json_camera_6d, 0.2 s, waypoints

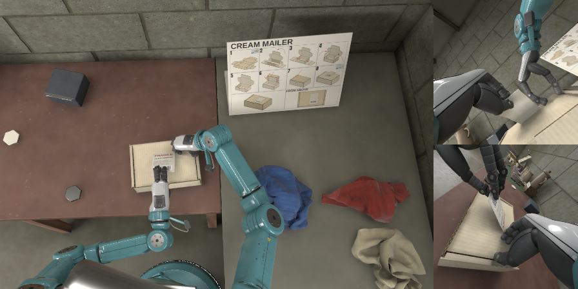R -103 27 1354, 0 31 95, -96 -27 9, 31, tips 15 23 124, 21 70 125, 4 69 125. L -174 85 1280, -7 -66 75, 4 75 66, 0, tips 15 -40 124, 21 -49 125, 2 -50 125. Base. Camera 1384, 0 -32 -95
{"right": {"position": [-0.103, 0.027, 1.354], "rotation": [-0.280, 0.911, -0.303, -0.960, -0.266, 0.086], "gripper": 0.031, "thumb": [0.015, 0.023, 0.124], "index": [0.021, 0.070, 0.125], "middle": [0.004, 0.069, 0.125]}, "left": {"position": [-0.174, 0.085, 1.280], "rotation": [0.997, -0.076, 0.027, 0.040, 0.751, 0.659], "gripper": 0.000, "thumb": [0.015, -0.040, 0.124], "index": [0.021, -0.049, 0.125], "middle": [0.002, -0.050, 0.125]}, "base": [0.000, 0.000, 0.000]}

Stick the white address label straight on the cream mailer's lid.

{"right": {"position": [-0.102, 0.029, 1.359], "rotation": [-0.282, 0.909, -0.306, -0.959, -0.267, 0.093], "gripper": 0.031, "thumb": [0.015, 0.024, 0.124], "index": [0.021, 0.070, 0.125], "middle": [0.004, 0.070, 0.126]}, "left": {"position": [-0.175, 0.070, 1.269], "rotation": [0.997, -0.076, 0.026, 0.040, 0.751, 0.659], "gripper": 0.000, "thumb": [0.019, -0.070, 0.109], "index": [0.019, -0.029, 0.115], "middle": [0.004, -0.040, 0.119]}, "base": [0.000, 0.000, 0.000]}
